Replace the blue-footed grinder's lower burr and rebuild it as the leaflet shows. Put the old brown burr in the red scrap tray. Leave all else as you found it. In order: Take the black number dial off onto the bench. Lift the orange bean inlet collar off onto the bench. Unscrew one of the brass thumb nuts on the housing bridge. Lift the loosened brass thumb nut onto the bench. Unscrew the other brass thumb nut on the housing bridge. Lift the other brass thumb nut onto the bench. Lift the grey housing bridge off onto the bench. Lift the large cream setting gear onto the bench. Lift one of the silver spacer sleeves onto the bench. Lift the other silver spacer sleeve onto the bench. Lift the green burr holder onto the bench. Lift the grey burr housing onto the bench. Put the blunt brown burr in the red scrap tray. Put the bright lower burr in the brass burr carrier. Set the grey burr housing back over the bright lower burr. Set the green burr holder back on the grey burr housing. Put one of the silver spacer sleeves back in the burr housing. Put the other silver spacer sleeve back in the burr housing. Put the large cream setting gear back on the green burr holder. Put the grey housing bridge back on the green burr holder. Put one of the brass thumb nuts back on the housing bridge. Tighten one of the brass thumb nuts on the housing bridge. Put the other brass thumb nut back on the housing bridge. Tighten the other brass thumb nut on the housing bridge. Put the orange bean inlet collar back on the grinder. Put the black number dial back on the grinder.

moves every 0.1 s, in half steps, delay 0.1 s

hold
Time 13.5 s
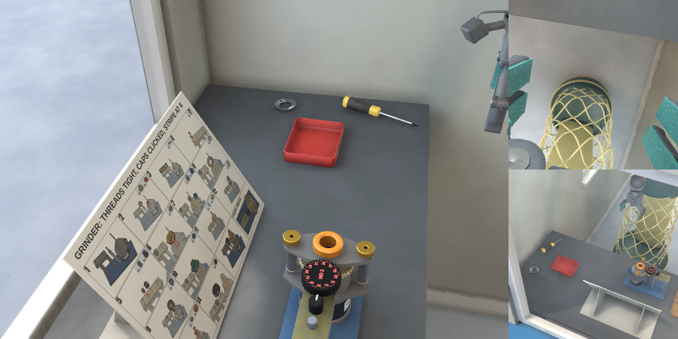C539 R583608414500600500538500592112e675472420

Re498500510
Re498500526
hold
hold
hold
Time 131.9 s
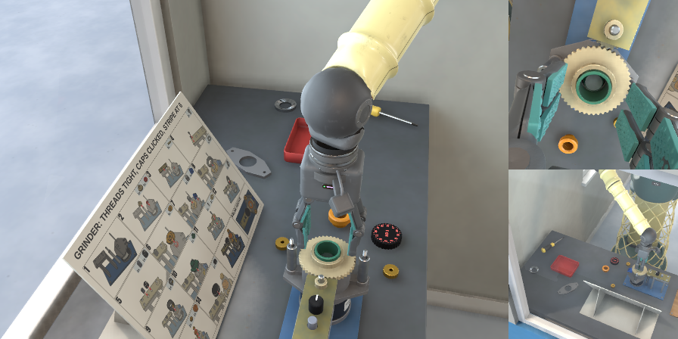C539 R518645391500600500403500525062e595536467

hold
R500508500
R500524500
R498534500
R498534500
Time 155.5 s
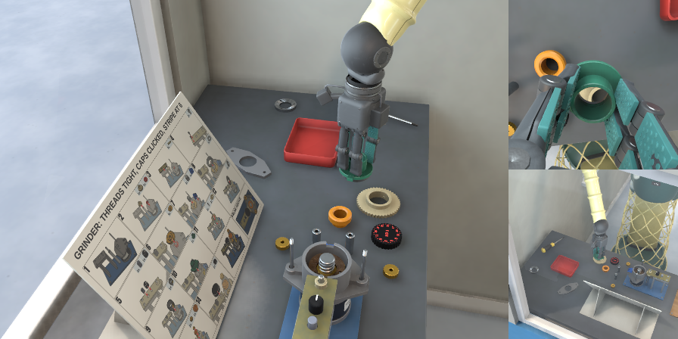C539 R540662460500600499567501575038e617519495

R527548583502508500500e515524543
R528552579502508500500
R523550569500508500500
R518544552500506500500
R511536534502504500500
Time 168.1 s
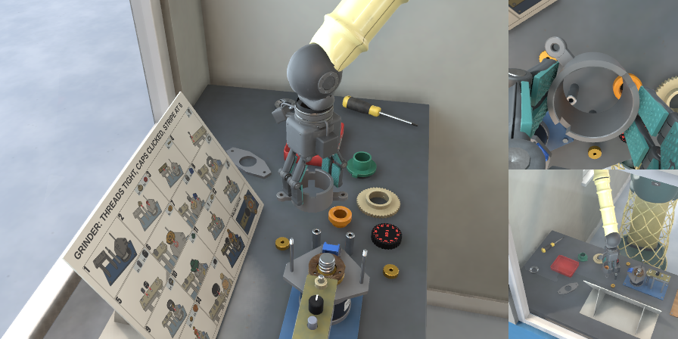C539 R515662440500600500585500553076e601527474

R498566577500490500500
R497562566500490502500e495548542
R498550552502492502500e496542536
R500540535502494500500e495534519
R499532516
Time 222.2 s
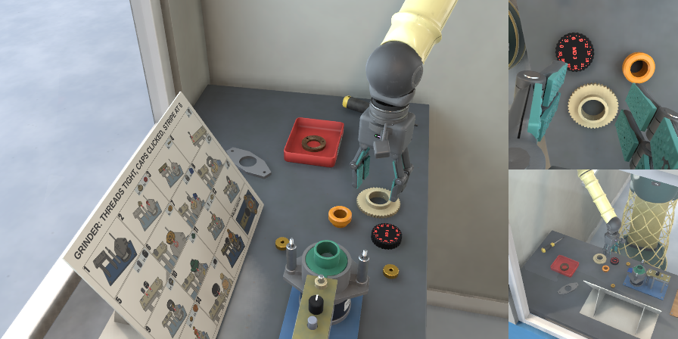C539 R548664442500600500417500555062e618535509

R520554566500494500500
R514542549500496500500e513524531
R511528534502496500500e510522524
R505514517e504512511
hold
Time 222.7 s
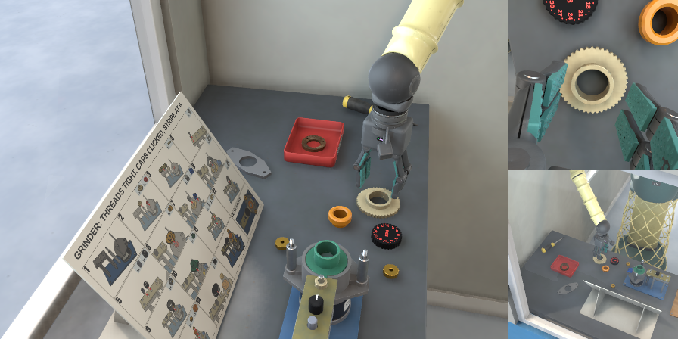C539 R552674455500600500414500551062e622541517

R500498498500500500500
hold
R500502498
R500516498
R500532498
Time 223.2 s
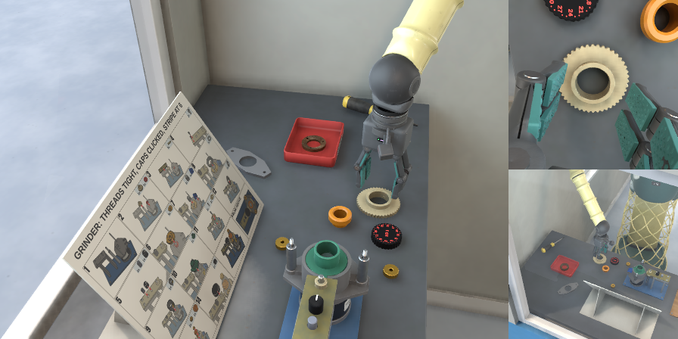C539 R552676455500600500414500551062e621541516

R500540498
R500538498
R500522500
R502510500
hold
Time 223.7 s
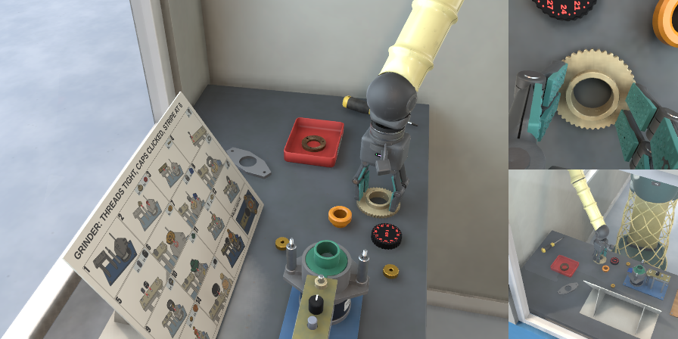C539 R552683455500600500414500551062e618545514

R500500498
hold
R500498498500500500460
R500498498500500500460
R500500500500500500460
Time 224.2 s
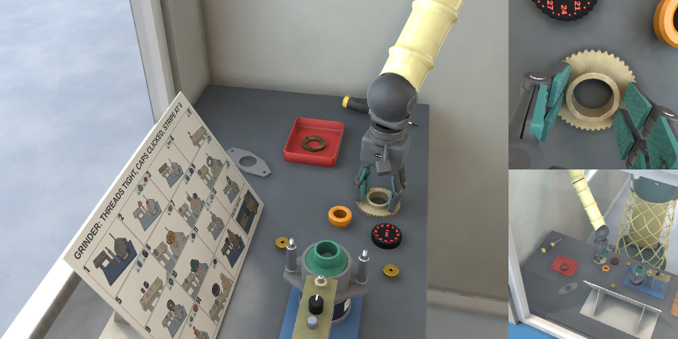C539 R552683454500600500414500551049e618545514

R500500500500500500490
R500494500500500500490
R500486498500500500490
R499474494500498500500
R493462483500496500500e506486499
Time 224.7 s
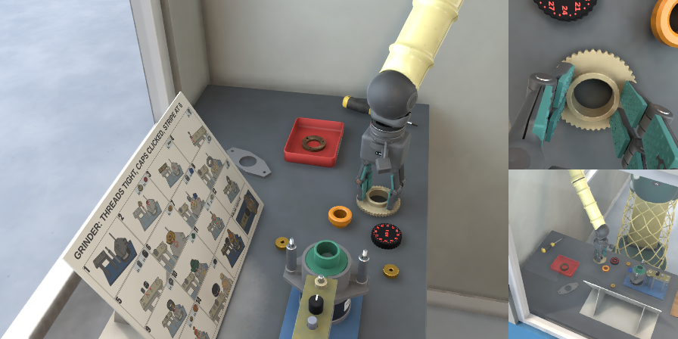C539 R552681454500600500414500551049e619543514

R485450469500494500500e500482490
R475438453500492498500e492474476
R470432438500492498500e485470467
R467432432500490500500e480474460
R461434429500490500500e477476456
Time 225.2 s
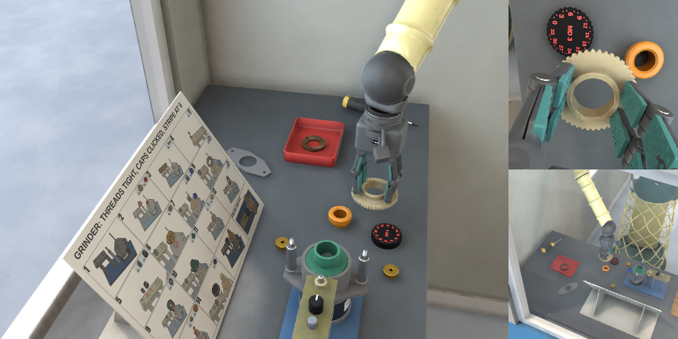C539 R545664441500600500410500545049e616536508

R461438427500490500500e475480453
R460442423500490500500e472482449
R458446420500490500500e471484445
R457450418500490502500e469490442
R457454416500490502500e467496440
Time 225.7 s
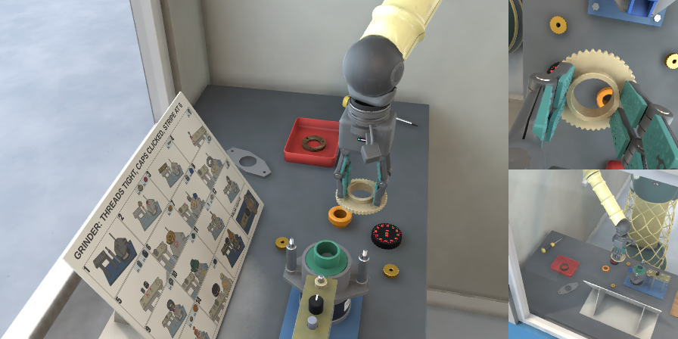C539 R533649420500600500407500536049e608532493

R457460416500492500500e466496434
R455466414500492500500e465500429
R456472412500490502500e465506429
R457482416500490502500e467512432
R465492431500492500500e473514443
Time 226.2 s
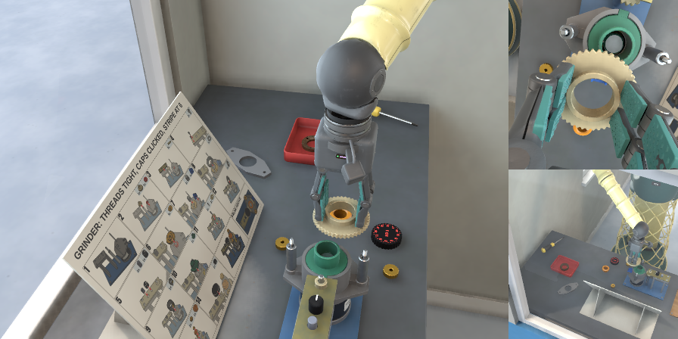C539 R522640397500600500404500528049e599533475

R474502451
R486514473500498502500
R496524489
R500522498
hold
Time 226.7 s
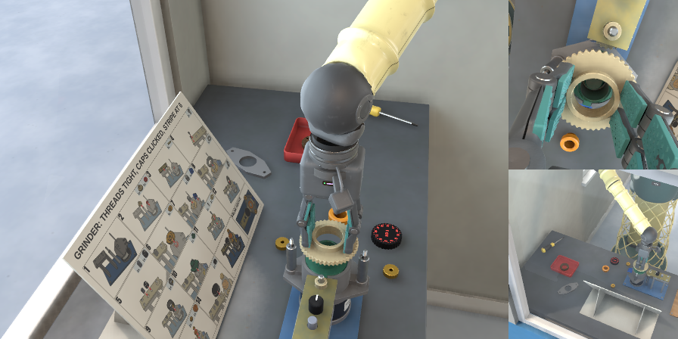C539 R518644390500600500403500525049e595536467

R500502500
hold
hold
R500508502
R500516502
R500522502
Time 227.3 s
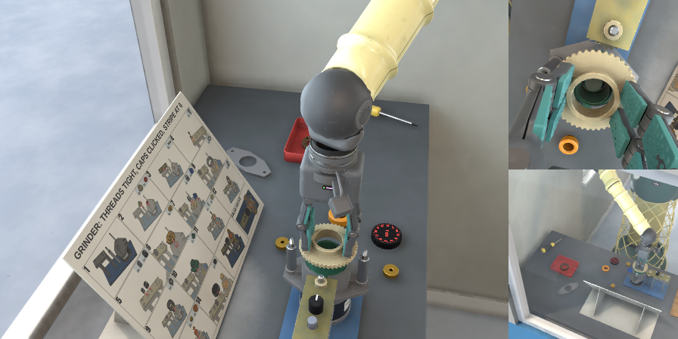C539 R518646390500600500403500525049e594537467

R500526500
R500526500e493520503
R500522500
R500514500
R500510498
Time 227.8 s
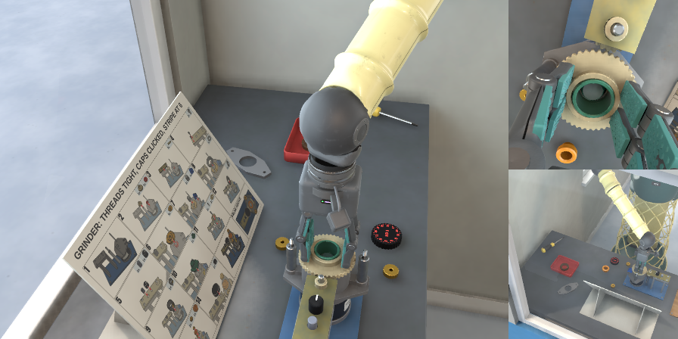C539 R517653391500600500403500525049e593541467

hold
hold
R500504500498500500513
hold
hold
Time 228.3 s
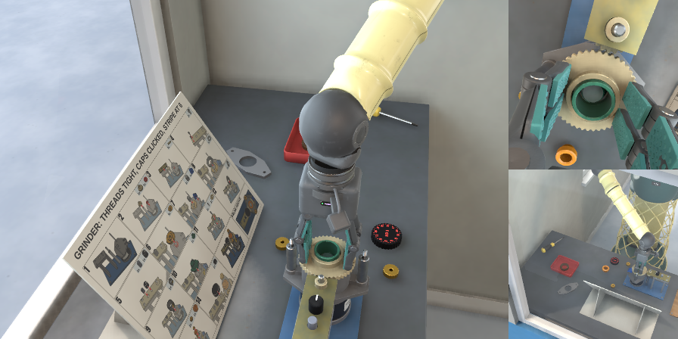C539 R517653391500600499403501525062e593542468

hold
R502496498
R500480500
R500464500
R500456500
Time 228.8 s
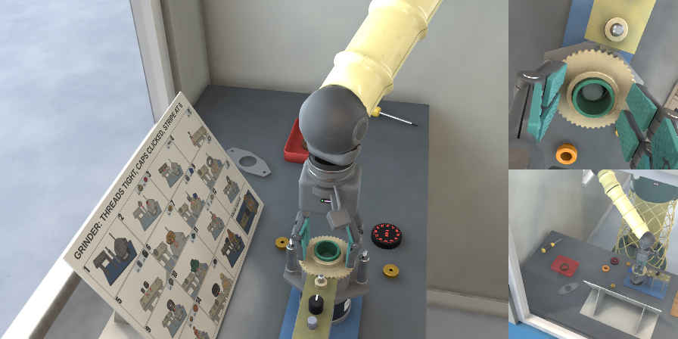C539 R517651391500600499403500525062e593541468

R499460504502498500505
R492470523502492500500
R484482546500486500500e510504536
R476486573498482500500e512514553
R469490592500478500500e515518557
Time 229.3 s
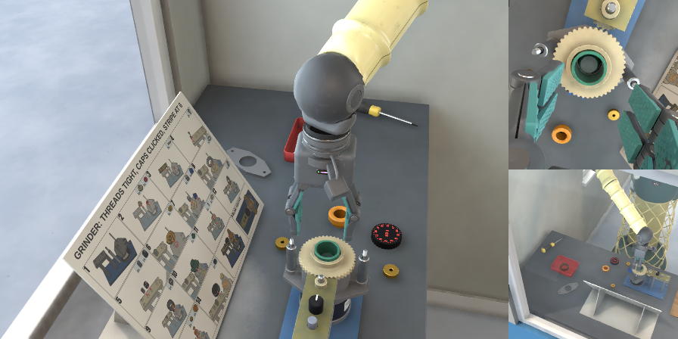C539 R514642400500600499401500516067e597538475

R465494600500474500500e515520557
R465498600500474500500e516520553
R465500602500474500500e514524551
R465506602500474500500e513528547
R465510602502474500500e511530542
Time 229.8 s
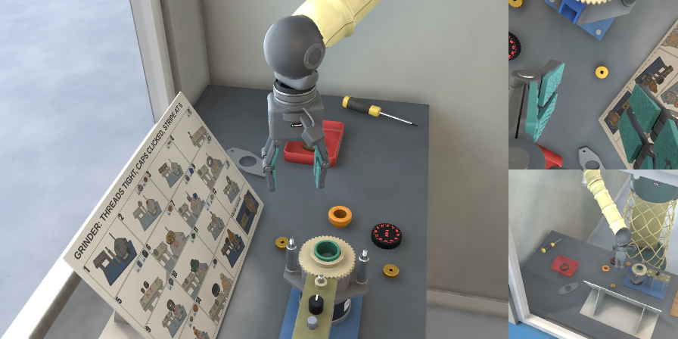C539 R506641425500600499400500494067e600542487

R465516600502474500500e510534538
R466520598500474502500
R465528600500474502500
R466534598502474500500
R466540596502474500500e499550520
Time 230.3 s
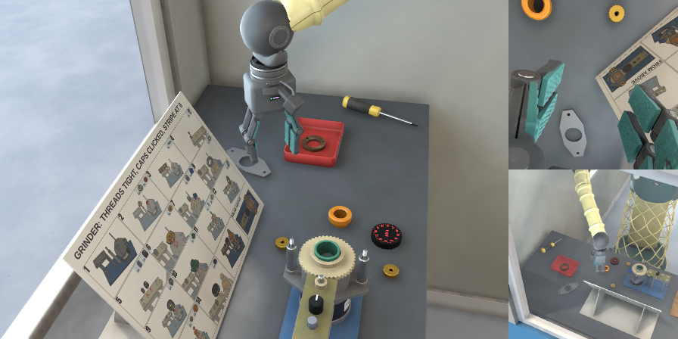C539 R496648456500600499405500467067e602554497

R467546590502474502500
R469554590500474502500
R470558584500474502500
R471564580502474500500
R472564574502474500500
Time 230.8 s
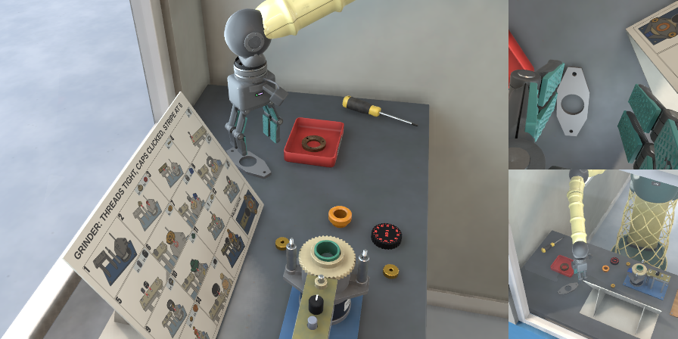C539 R488663480501600499416500445067e601569499

R475562569502476502500e489564492
R481550554502482502500
R488536537502488502500
R491516515502494502500
hold
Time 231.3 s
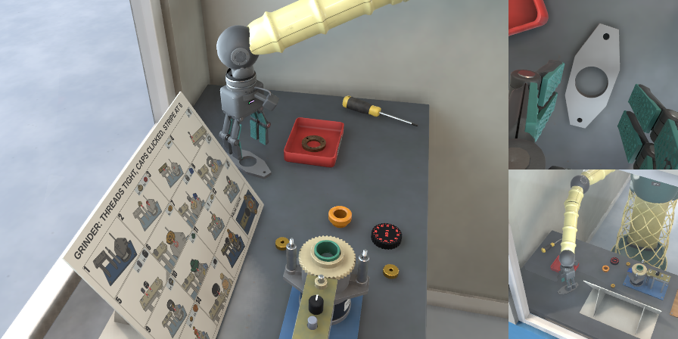C539 R483675493500600499425500433067e598581497

hold
hold
R502512498
R504526499
R504538499
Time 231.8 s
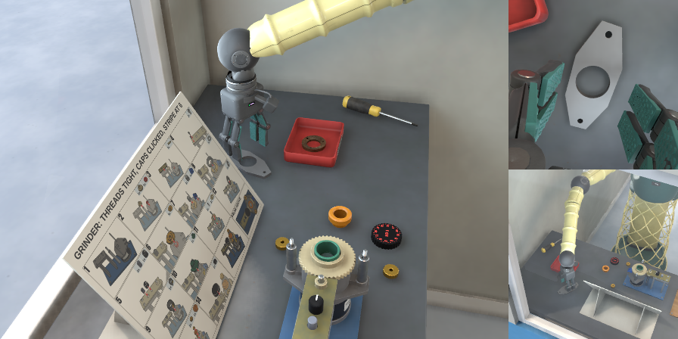C539 R484678493500600500425500433067e598582497

R500540498
R500532498
R500524498
R500512498
R500504498
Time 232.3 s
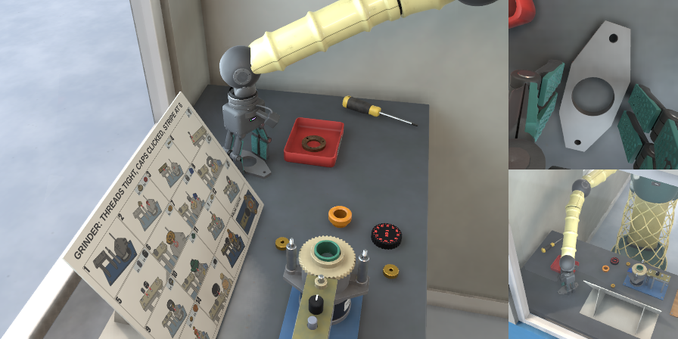C539 R484686493500600500425500433067e597587495

hold
R500500498500500500460
R500498498500500500460
R502498500500500500460
R502498500500500500490
R500496500500500500490
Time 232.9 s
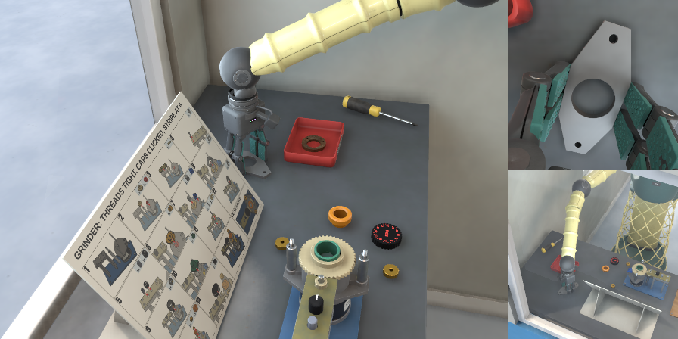C539 R484686493500600500425500433056e597587495

R500488498500500500490
R501476496
R503454494500496502500e509472518
R506432487500492500500e515458521
R513418472500488500500e511444520
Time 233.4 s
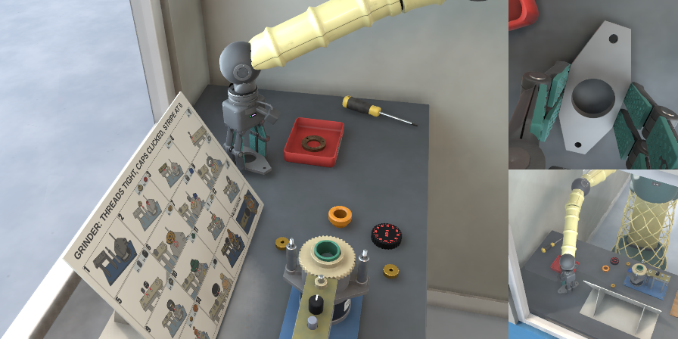C539 R484681492499600500426499432056e598584497

R516412454500486500500e515440521
R523416437500486498500
R526426427500486498500
R527436419498486498500
R530444414498486498500
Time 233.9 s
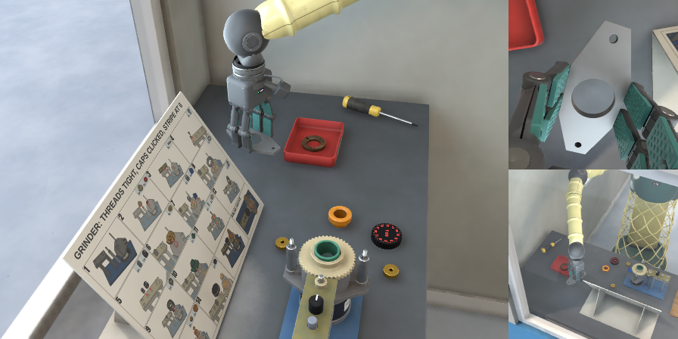C539 R489658477499600500436500423056e603565502

R531450408498486500500e505460497
R534456406500486500500e503466494
R534462404500486498500e500470488
R534468404498486498500
R532474402498486500500
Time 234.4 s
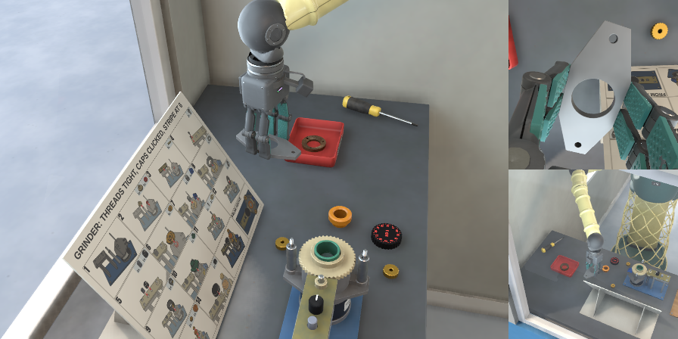C539 R497647455499600500446500416056e604556500

R535480400500486500500
R535484398500486498500e490482472
R535488400500486498500e486492471
R535494400498486500500
R535498400498486500500
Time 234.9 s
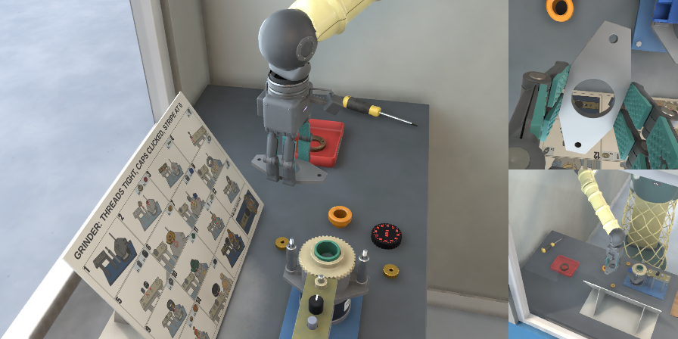C539 R506642426499600500458500409056e600549492

R537500401500486500500
R535502400500486500500e481494456
R532506404500486500500e481500456
R530510414500486498500e480506458
R523506433498490500500
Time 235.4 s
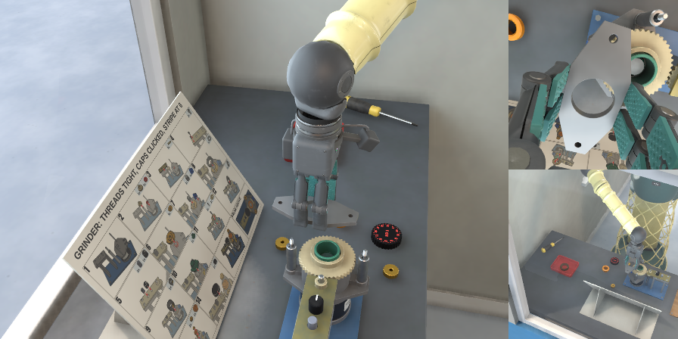C539 R515643399499600500471500404056e595548479

R516504452498494500500
R510502477
R503500492500498500500
hold
hold
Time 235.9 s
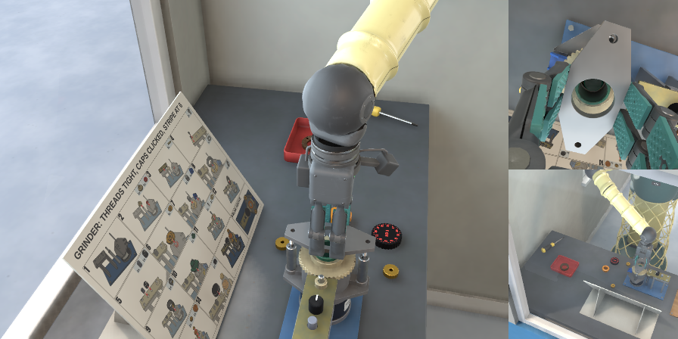C539 R518644391500600500475500403056e594548476

R498508500500502500500
R498518500
R498526500500502500500
R498526500
R500516500
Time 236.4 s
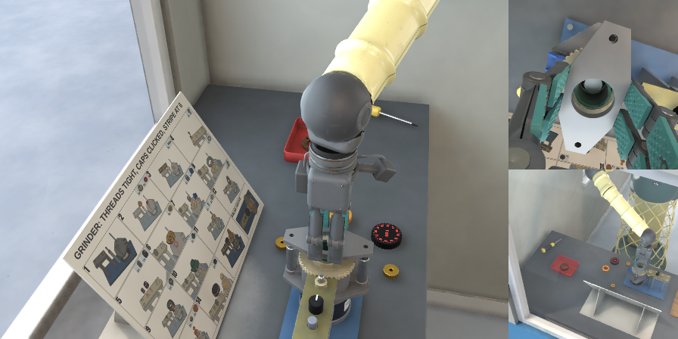C539 R518648391500600500474500403056e593549475

R500504500
R500498498
hold
hold
R502500498
hold
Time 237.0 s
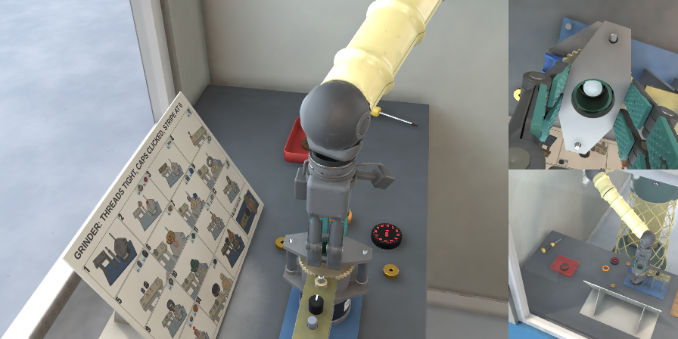C539 R518650391500600500474500404056e593550475

R502500500
hold
R500500502
R500504500
R500508498
R500506498
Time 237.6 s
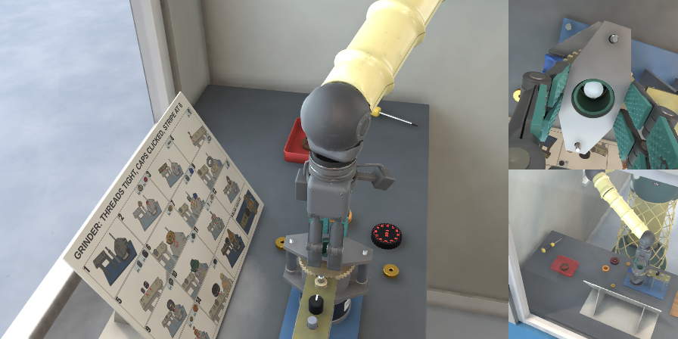C539 R518651391500600500474500404056e593550475

hold
hold
R500504500500500500511
hold
hold
